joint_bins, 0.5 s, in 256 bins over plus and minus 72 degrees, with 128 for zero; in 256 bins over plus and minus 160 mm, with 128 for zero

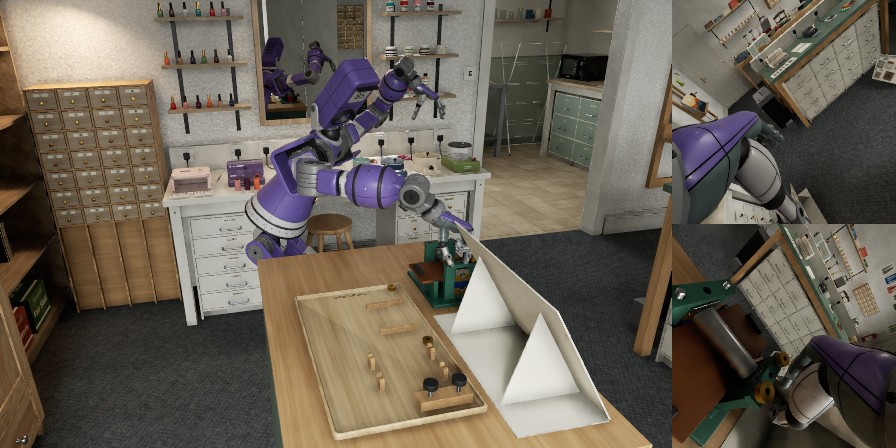R joints 144 68 -116 66 111 -49 -51, 614 -508 996, 21 -30 -93, 82 58 0, 15, tips 16 26 124, 15 67 125, 7 44 74, -10 40 66. L joints 146 77 -62 112 84 -114 47, 402 380 1206, 0 0 -100, -94 -34 0, 96, tips 15 12 123, 21 -106 124, 4 -106 125, -13 -107 122. Torso joints 373. Base. Camera 680 -1717 1580, -29 88 -37, 95 30 -2

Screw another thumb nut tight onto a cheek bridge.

135 139 126 152 112 128 146 41 128 128 128 128 128 128 128 128 128 128 128 128 128 128 128 128 128 128 128 255 128 128 128 128 128 128 128 128 128 128 128 128 128 128 128 128
